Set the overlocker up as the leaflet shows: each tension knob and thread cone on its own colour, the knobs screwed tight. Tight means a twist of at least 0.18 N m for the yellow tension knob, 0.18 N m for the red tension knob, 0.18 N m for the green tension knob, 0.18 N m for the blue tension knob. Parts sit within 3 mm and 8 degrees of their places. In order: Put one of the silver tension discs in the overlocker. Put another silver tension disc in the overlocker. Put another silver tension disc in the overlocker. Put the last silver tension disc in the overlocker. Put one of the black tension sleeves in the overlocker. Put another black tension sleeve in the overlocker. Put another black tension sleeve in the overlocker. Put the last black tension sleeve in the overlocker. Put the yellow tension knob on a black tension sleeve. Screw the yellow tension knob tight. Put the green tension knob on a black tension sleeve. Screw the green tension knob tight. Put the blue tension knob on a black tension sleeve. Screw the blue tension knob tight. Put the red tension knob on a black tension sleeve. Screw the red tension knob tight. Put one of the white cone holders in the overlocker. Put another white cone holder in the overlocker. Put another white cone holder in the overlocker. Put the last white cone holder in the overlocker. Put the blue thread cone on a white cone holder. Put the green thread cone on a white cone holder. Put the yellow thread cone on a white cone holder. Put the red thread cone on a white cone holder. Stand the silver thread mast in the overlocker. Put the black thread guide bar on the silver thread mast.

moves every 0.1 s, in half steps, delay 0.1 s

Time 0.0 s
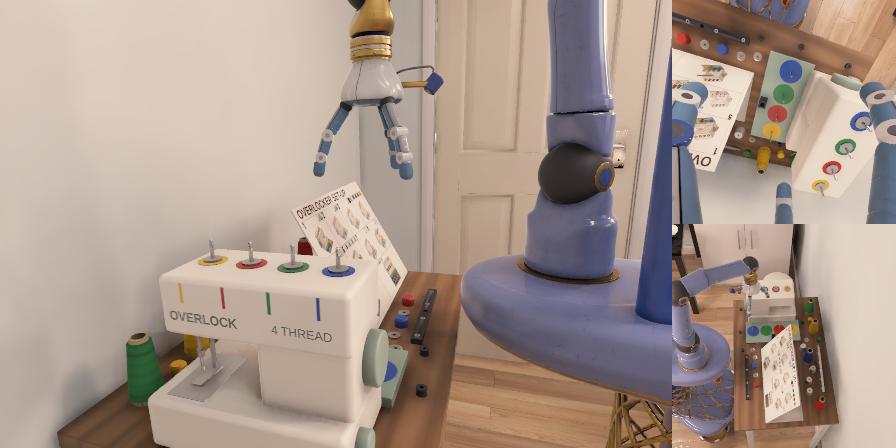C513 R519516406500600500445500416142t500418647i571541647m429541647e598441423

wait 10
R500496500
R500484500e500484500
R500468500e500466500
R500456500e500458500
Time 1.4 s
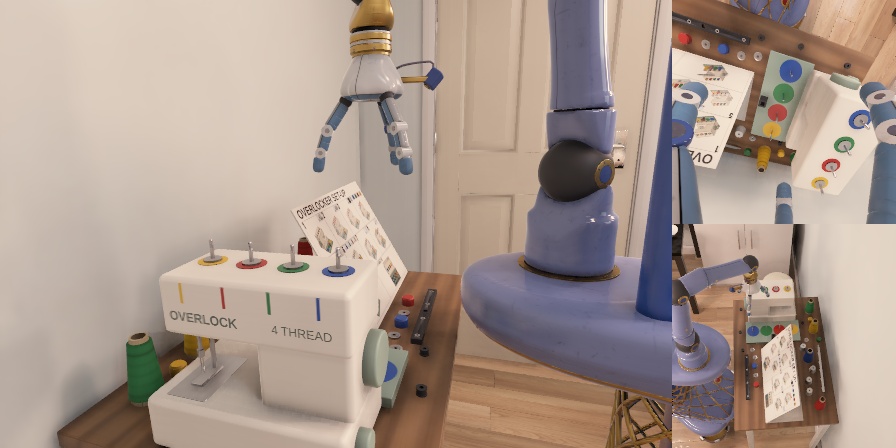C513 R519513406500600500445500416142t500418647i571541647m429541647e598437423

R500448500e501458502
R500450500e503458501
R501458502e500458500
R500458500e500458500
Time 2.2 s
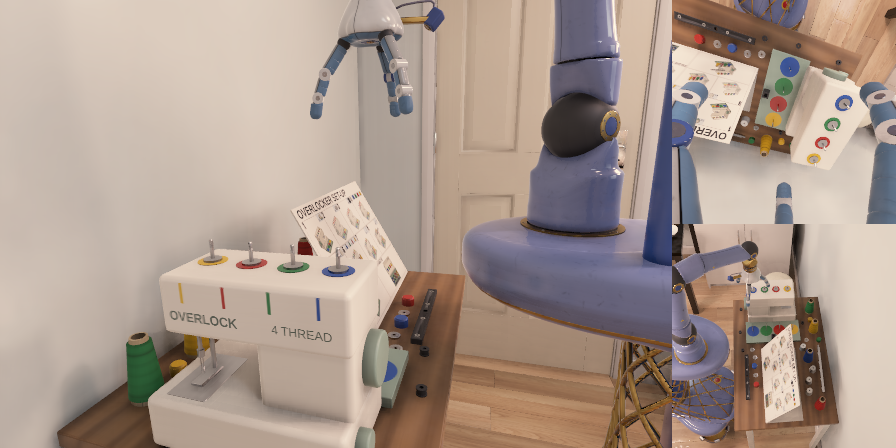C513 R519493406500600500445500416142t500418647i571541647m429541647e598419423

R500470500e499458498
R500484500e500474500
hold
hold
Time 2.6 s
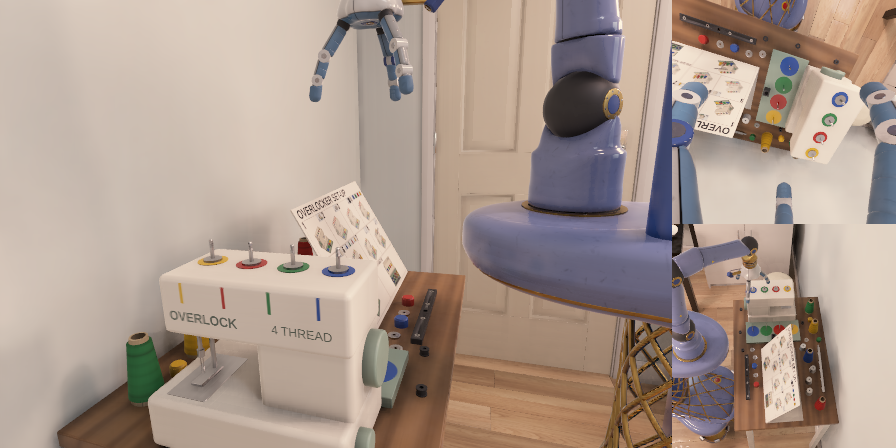C513 R519489406500600500445500416142t500418647i571541647m429541647e598413423

hold
hold
R499496526500502500500t500501500i499500500m501500500
R500492554500506500500t500507500i494497500m506497500
R498486578500514500500t500512500i490494500m510494500
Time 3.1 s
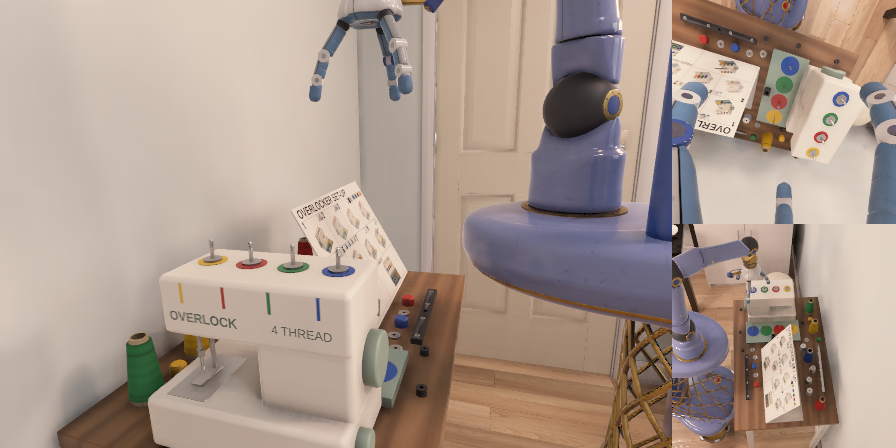C513 R519488410500600500444500417142t500419647i570541647m430541647e599413424

R497484591500518500500t500511500i491494500m509494500
R497484598500520500500t500508499i491495499m509495499
R498484600502520499500t500506500i491495500m509495500
R499484602502522499500t500505500i490495500m510495500
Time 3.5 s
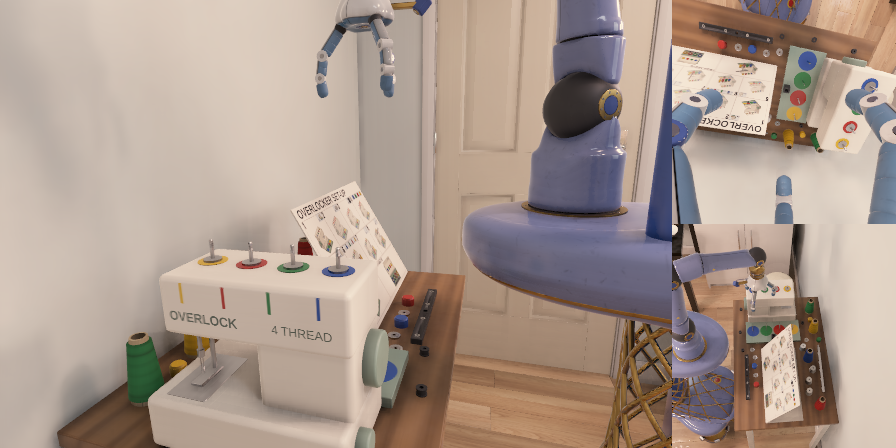C513 R518485430500600499433499425117t500433647i557533647m443533647e599413426

R497484603502522499500t500506500i490494500m510494500
R496484601502520499500t500507500i490494500m510494500
R498486600502520499500t500508500i490494500m510494500
R497484603503522501500t500508500i490494500m510494500
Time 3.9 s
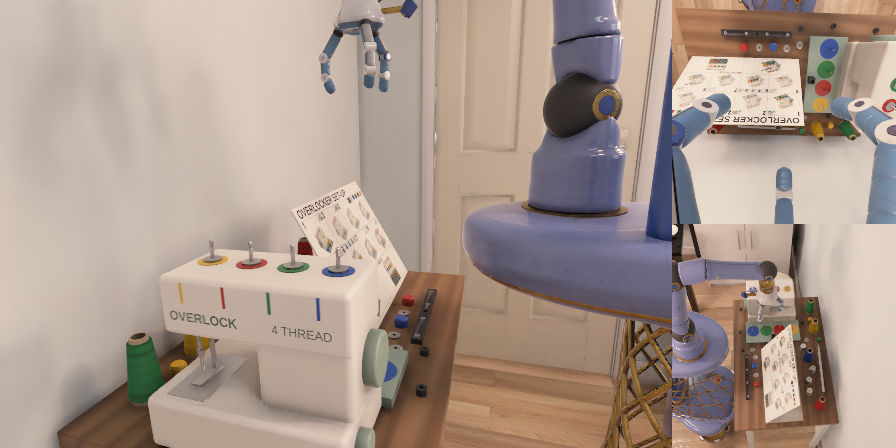C513 R517482453500600499423500437093t500441647i545526647m455526647e593414427

R498484600501520502500t500508500i490494500m510494500
R497484598501520502500t500508500i490494500m510494500
R497486591502520499500t500509500i489494500m511494500
R497488577502516499500t500512500i489494500m511494500
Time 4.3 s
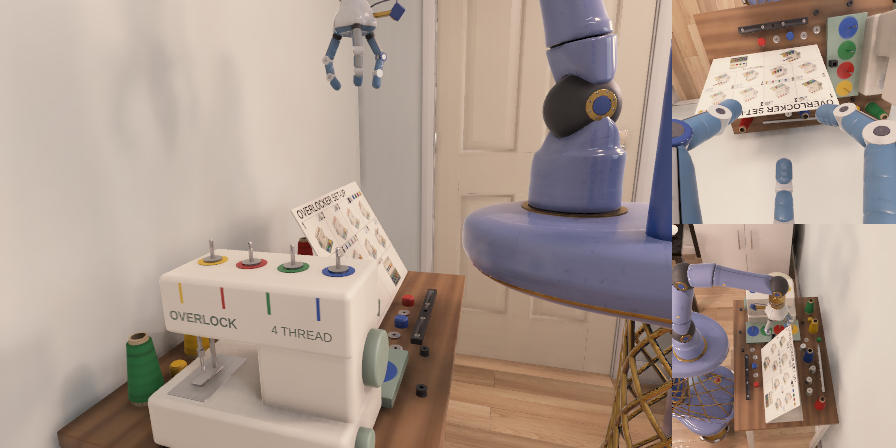C513 R517479472500600499415499448071t500450647i535520647m465520647e586415430

R498492558503510501500t500512500i489494500m511494500
R500494531t500512500i491494500m509494500
R499498510t500512500i495497500m505497500
Rt500512500i497498500m503498500
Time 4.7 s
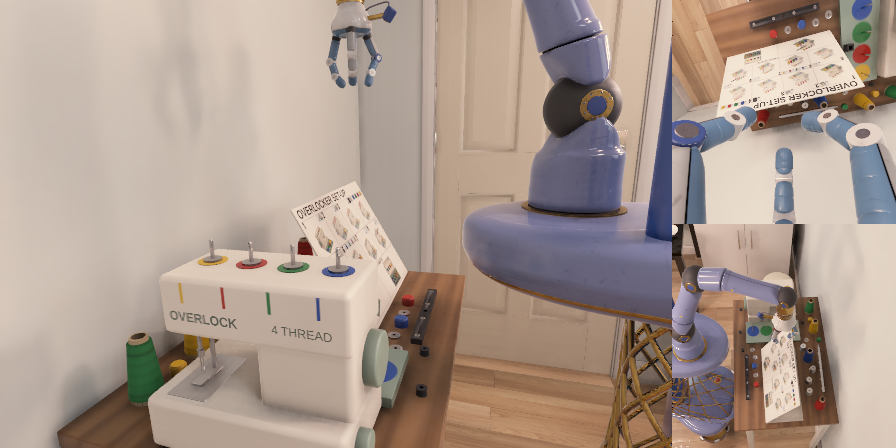C513 R516477485500600500411500455041t500465647i522513647m478513647e579418433

R500500500t500503499i495497498m505497498
Rt500510495i484491492m516491492
Rt500504500i500501500m500501500 B502501502
Rt500509498i492496497m508496497 B508504509
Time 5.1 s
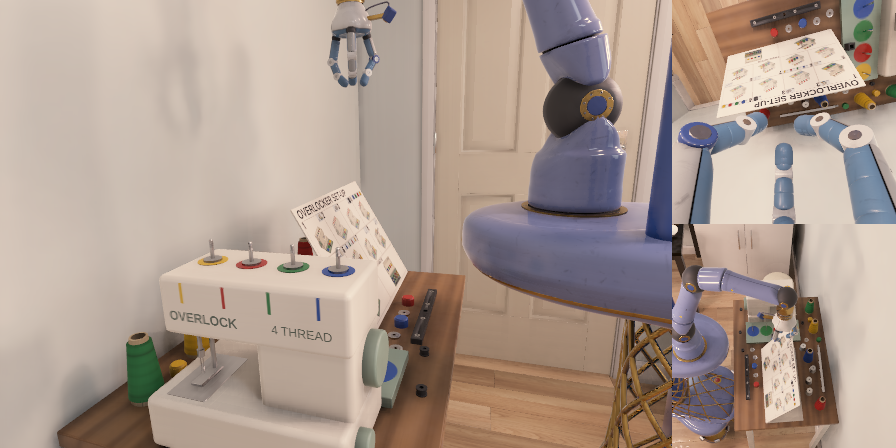C513 R516477485500600500411500455016t500478644i511506643m489506643e579418433

Rt500496502i508504503m492504503 B517508521
Rt500499501i506503502m494503502 B525513532
Rt500498502 B531517540
B535519544
